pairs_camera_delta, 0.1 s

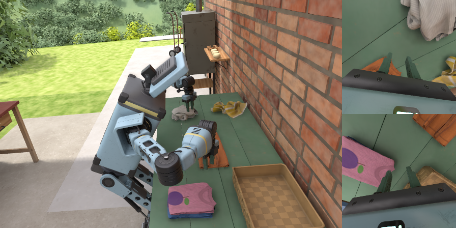R 187 249 1245, 10 89 44, 70 -38 61, 40. L 140 -37 1840, 9 89 45, 70 -38 61, 37. Base. Camera 1717, -9 -89 -45

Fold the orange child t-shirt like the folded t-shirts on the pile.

R: position x=+0 y=+0 z=+0 rotation rx=+0.0 ry=+0.0 rz=+0.0 | L: position x=+15 y=+8 z=-16 rotation rx=+0.9 ry=+3.5 rz=+1.8 grip=-2 | base forward=+0 left=+0 turn_left=+0.0
